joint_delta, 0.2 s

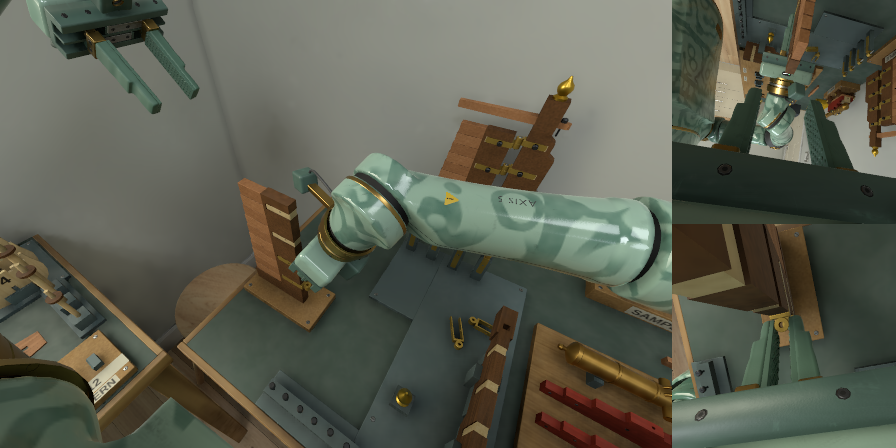R joints 101 -5 -93 95 -118 70 -2, 392 202 120, 3 47 -88, 100 -8 -1, 11. L joints 95 82 -47 97 -93 137 71, 386 371 357, -5 -70 -71, 100 -7 0, 40. Torso joints 238. Base. Camera 181 40 485, 62 34 -71, 48 -88 0

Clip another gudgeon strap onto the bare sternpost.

R501501500500501501499515 L500500500500500500499500
